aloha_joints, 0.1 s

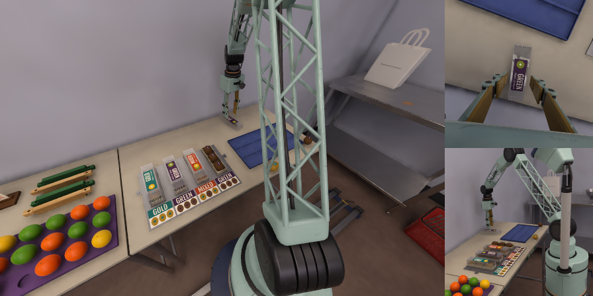R joints 23 37 97 0 46 -32, 765 -306 945, 0 0 -100, -15 99 0, 68. Torso joints 63. Base. Head -30 46. Camera 50 170 1493, 60 -35 -72, -50 -87 0
[0.396, 0.652, 1.693, 0.003, 0.802, -0.553, 0.39, 0.063, 0.000, 0.000, 0.000, -0.522, 0.804]

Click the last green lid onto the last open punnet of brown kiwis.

[0.394, 0.650, 1.700, -0.002, 0.789, -0.547, 0.39, 0.063, 0.000, 0.000, 0.000, -0.522, 0.804]
